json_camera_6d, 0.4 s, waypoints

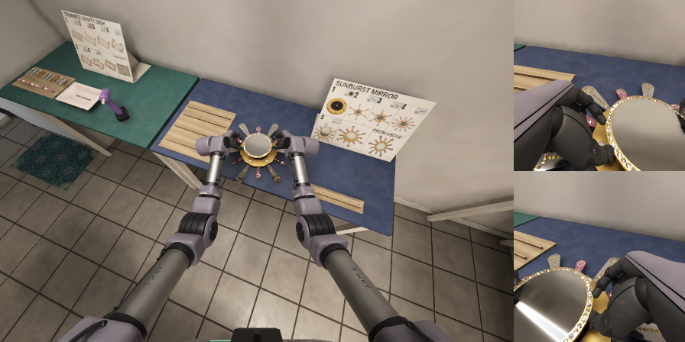R 83 -132 854, -59 31 74, 15 -87 47, 8, tips 13 31 123, 22 65 125, 5 43 72, -11 40 65, -27 38 58. L -77 -132 855, 60 31 74, 13 87 -47, 17, tips 15 -24 124, 22 -68 125, 5 -43 75, -11 -40 66, -27 -38 60. Base. Head 0 66. Camera 786, 0 -41 -91
{"right": {"position": [0.083, -0.132, 0.854], "rotation": [-0.791, -0.391, -0.470, 0.147, -0.868, 0.474], "gripper": 0.008, "thumb": [0.013, 0.031, 0.123], "index": [0.022, 0.065, 0.125], "middle": [0.005, 0.043, 0.072], "ring": [-0.011, 0.040, 0.065], "little": [-0.027, 0.038, 0.058]}, "left": {"position": [-0.077, -0.132, 0.855], "rotation": [0.791, -0.377, -0.482, 0.126, 0.871, -0.474], "gripper": 0.017, "thumb": [0.015, -0.024, 0.124], "index": [0.022, -0.068, 0.125], "middle": [0.005, -0.043, 0.075], "ring": [-0.011, -0.040, 0.066], "little": [-0.027, -0.038, 0.060]}, "base": [0.000, 0.000, 0.000], "head": [0.001, 1.150]}

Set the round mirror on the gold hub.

{"right": {"position": [0.079, -0.129, 0.858], "rotation": [-0.787, -0.393, -0.476, 0.144, -0.867, 0.477], "gripper": 0.014, "thumb": [0.014, 0.026, 0.124], "index": [0.022, 0.067, 0.125], "middle": [0.005, 0.043, 0.073], "ring": [-0.011, 0.040, 0.065], "little": [-0.027, 0.038, 0.057]}, "left": {"position": [-0.071, -0.130, 0.859], "rotation": [0.786, -0.383, -0.485, 0.130, 0.870, -0.476], "gripper": 0.014, "thumb": [0.022, -0.026, 0.124], "index": [0.022, -0.067, 0.126], "middle": [0.005, -0.043, 0.075], "ring": [-0.011, -0.040, 0.067], "little": [-0.027, -0.037, 0.059]}, "base": [0.000, 0.000, -0.001], "head": [0.001, 1.150]}
